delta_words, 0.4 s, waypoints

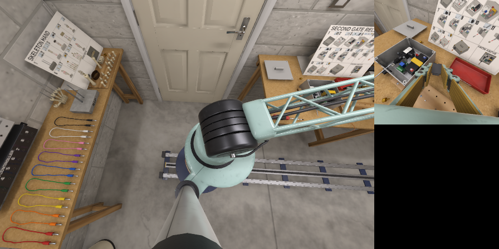R 1044 704 513, -32 71 63, 91 5 42, 31. Base. Head -45 69. Camera 1627, 0 93 36, 100 0 0

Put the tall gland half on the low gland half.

R left 85 up 85 near 10 tipnear 29 cw 4 tipright 6 close 30 B500500500
